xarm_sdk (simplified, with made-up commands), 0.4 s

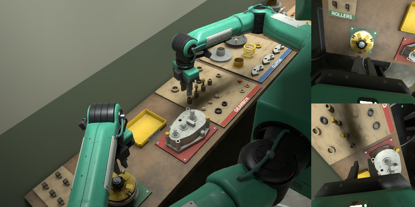R 528 -79 121, 0 0 -100, -95 31 0, 29. L 439 359 175, 0 0 -100, -1 -100 0, 19. Base. Camera -32 628 880, 54 -51 -67, -75 -66 -10
right.set_servo_cartesian([527.9, -78.9, 120.7, 180.0, 0.2, -108.0])
right.set_gripper_position(223)
left.set_servo_cartesian([438.5, 359.2, 174.9, 179.8, -0.3, -0.4])
left.set_gripper_position(144)
base.move(0.0, 0.0, 0.0)

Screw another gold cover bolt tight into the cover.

right.set_servo_cartesian([551.6, -164.9, 105.1, 179.9, 0.3, -68.4])
left.set_servo_cartesian([438.6, 359.2, 174.8, 179.9, -0.2, -0.4])
base.move(0.1, 0.1, 0.0)
